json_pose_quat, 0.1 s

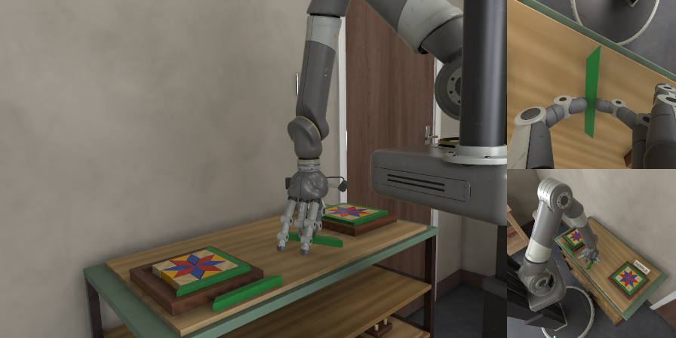R 417 134 863, 0 0 -100, -59 81 0, 12, tips 0 -20 158, 30 113 167, 0 15 160, -30 113 166. Base. Camera -400 635 1182, 91 -39 -14, -40 -92 -5
{"arm": {"position": [0.417, 0.134, 0.863], "rotation": [0.002, -0.312, 0.950, 0.001], "gripper": 0.012, "thumb": [0.000, -0.020, 0.158], "index": [0.030, 0.113, 0.167], "middle": [0.000, 0.015, 0.160], "ring": [-0.030, 0.113, 0.166]}, "base": [0.000, 0.000, 0.000]}

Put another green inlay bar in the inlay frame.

{"arm": {"position": [0.423, 0.163, 0.887], "rotation": [0.000, -0.249, 0.968, 0.001], "gripper": 0.000, "thumb": [0.000, -0.018, 0.157], "index": [0.030, 0.116, 0.164], "middle": [0.000, 0.013, 0.158], "ring": [-0.030, 0.111, 0.167]}}
